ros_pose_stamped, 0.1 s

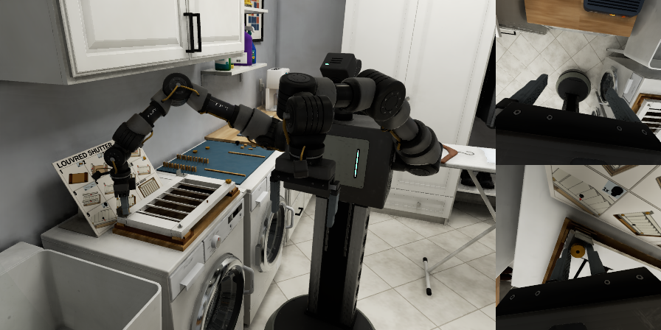R 454 -656 87, 0 0 -100, -72 -69 0, 30. L 606 60 336, 0 0 -100, 0 -100 0, 110. Base. Camera 1215 261 692, -82 -44 -37, -48 88 0
right_pose: {position: {x: 0.4535, y: -0.6559, z: 0.0872}, orientation: {x: 0.919, y: -0.394, z: -0.001, w: 0.001}}
right_gripper: {position: 0.0303}
left_pose: {position: {x: 0.6056, y: 0.0595, z: 0.3359}, orientation: {x: -1.000, y: 0.000, z: 0.000, w: 0.000}}
left_gripper: {position: 0.1100}
base: {forward: 0.0000, left: 0.0000, turn_left: 0.000}

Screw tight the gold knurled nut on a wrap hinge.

right_pose: {position: {x: 0.4536, y: -0.6550, z: 0.0868}, orientation: {x: 0.900, y: -0.436, z: 0.001, w: -0.002}}
right_gripper: {position: 0.0173}
left_pose: {position: {x: 0.6058, y: 0.0598, z: 0.3358}, orientation: {x: -1.000, y: 0.000, z: 0.000, w: 0.000}}
base: {forward: 0.0001, left: 0.0000, turn_left: 0.000}
